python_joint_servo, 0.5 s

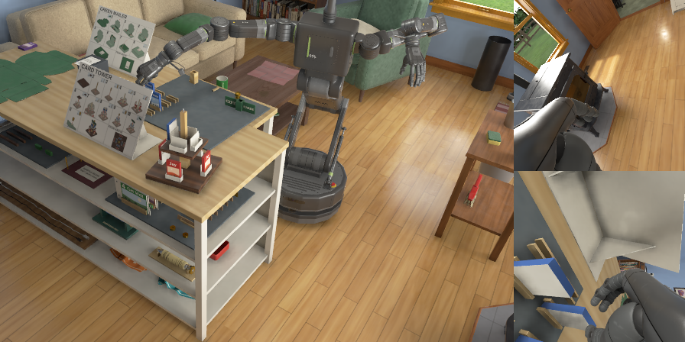R joints 99 65 -103 47 60 -46 3, 550 -749 117, -16 -57 -81, 96 -27 0, 25, tips 15 27 125, 24 67 126, 7 67 125, -10 40 66, -21 39 60. L joints 61 124 -25 135 98 -78 56, 276 428 293, 0 0 -100, -86 -51 0, 96, tips 15 12 123, 21 -106 124, 4 -106 125, -13 -107 122, -28 -104 102. Torso joints 232. Base. Camera 2327 374 1183, -76 -22 -60, -33 94 7
right.servo_j([1.721, 1.128, -1.792, 0.825, 1.046, -0.809, 0.044])
right.gripper.move(0.025)
right.move_thumb(0.015, 0.027, 0.125)
right.move_index(0.024, 0.067, 0.126)
right.move_middle(0.007, 0.067, 0.125)
right.move_ring(-0.010, 0.040, 0.066)
right.move_little(-0.021, 0.039, 0.060)
left.servo_j([1.060, 2.168, -0.436, 2.350, 1.712, -1.357, 0.975])
left.gripper.move(0.096)
left.move_thumb(0.015, 0.012, 0.123)
left.move_index(0.021, -0.106, 0.124)
left.move_middle(0.004, -0.106, 0.125)
left.move_ring(-0.013, -0.107, 0.122)
left.move_little(-0.028, -0.104, 0.102)
torso.move(0.232)
base.move(0.000, 0.000, 0.000)

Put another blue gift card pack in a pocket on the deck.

right.servo_j([1.659, 1.116, -1.789, 0.806, 1.039, -0.760, 0.082])
right.move_thumb(0.015, 0.026, 0.125)
right.move_ring(-0.010, 0.040, 0.065)
